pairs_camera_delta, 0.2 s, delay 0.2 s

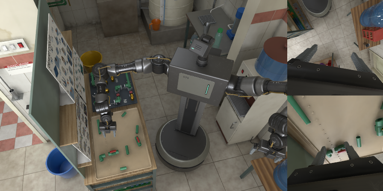R -238 280 1581, 2 74 67, 100 -5 3, 59. L 622 314 1168, 3 59 81, 92 29 -25, 110. Camera 1549, -3 -59 -81

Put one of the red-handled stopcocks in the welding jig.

R: position x=+18 y=+77 z=-29 rotation rx=-0.1 ry=-4.5 rz=-8.9 | L: position x=+0 y=+0 z=+0
